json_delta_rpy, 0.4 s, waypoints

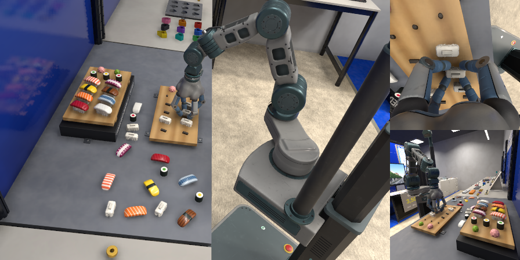R 506 50 850, 0 0 -100, -92 39 0, 34, tips 0 -26 158, 27 0 157, 0 28 157, -28 0 157. Base. Camera -125 830 1660, 44 -60 -67, -72 -68 13

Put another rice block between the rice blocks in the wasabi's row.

{"arm": {"position": {"x": 0.0, "y": 0.0, "z": -4.1}, "rotation": {"roll": 0.0, "pitch": -0.1, "yaw": 0.0}, "grip": 0.24, "thumb": {"thumb_x": 0.0, "thumb_y": -3.4, "thumb_z": 0.0}, "index": {"index_x": 3.5, "index_y": 0.0, "index_z": 0.1}, "middle": {"middle_x": 0.0, "middle_y": 3.3, "middle_z": 0.0}, "ring": {"ring_x": -3.2, "ring_y": 0.0, "ring_z": 0.1}}}
